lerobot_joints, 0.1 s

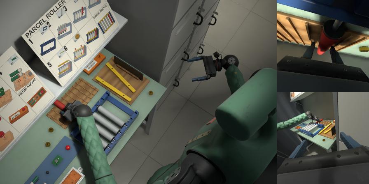R joints -24 -1 39 123 -87 86 -75, 422 -386 198, 64 75 -19, 76 -65 -2, 110. L joints 14 20 -29 93 -3 -60 -139, 821 197 31, 68 7 -73, -11 99 0, 50. Torso joints 934. Base. Camera 129 505 1742, 25 -35 -90, -75 -66 5
{"right_j1.pos": -23.7, "right_j2.pos": -0.7, "right_j3.pos": 39.4, "right_j4.pos": 123.1, "right_j5.pos": -87.4, "right_j6.pos": 85.8, "right_j7.pos": -74.6, "right_grip.pos": 100, "left_j1.pos": 14.2, "left_j2.pos": 19.6, "left_j3.pos": -29.1, "left_j4.pos": 92.6, "left_j5.pos": -2.7, "left_j6.pos": -60.4, "left_j7.pos": -139.4, "left_grip.pos": 46, "t1.pos": 934.1, "forward.pos": 0.0, "left.pos": 0.0, "turn_left.pos": 0.0}

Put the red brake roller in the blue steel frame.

{"right_j1.pos": -23.7, "right_j2.pos": -0.7, "right_j3.pos": 39.3, "right_j4.pos": 123.1, "right_j5.pos": -87.4, "right_j6.pos": 85.8, "right_j7.pos": -74.7, "right_grip.pos": 100, "left_j1.pos": 14.2, "left_j2.pos": 19.6, "left_j3.pos": -29.1, "left_j4.pos": 92.6, "left_j5.pos": -2.6, "left_j6.pos": -60.6, "left_j7.pos": -139.4, "left_grip.pos": 9, "t1.pos": 934.2, "forward.pos": 0.0, "left.pos": -0.1, "turn_left.pos": 0.0}
